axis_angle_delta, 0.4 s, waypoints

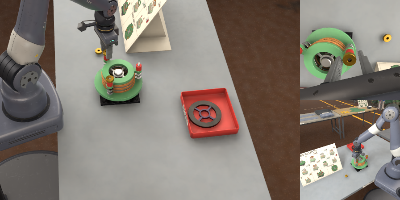R 404 106 944, 1 0 -100, -3 100 0, 38. Base. Camera -95 -1137 2277, 31 56 -77, 90 -44 5

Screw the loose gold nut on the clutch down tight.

position: 0.0 0.0 0.0; rotation: -0.09 0.02 1.00 0.6; gripper: 0.0
base: 0.0 0.0 0.0
